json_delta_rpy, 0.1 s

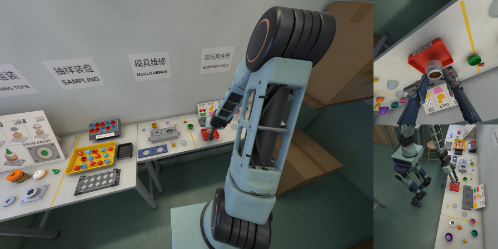R 529 -115 889, 56 -13 -82, 22 97 0, 39. Base. Head -9 46. Camera 0 123 1495, 69 -10 -72, -15 -99 0

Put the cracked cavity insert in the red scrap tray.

{"arm": {"position": {"x": 0.1, "y": -1.2, "z": -11.1}, "grip": 0.21}}
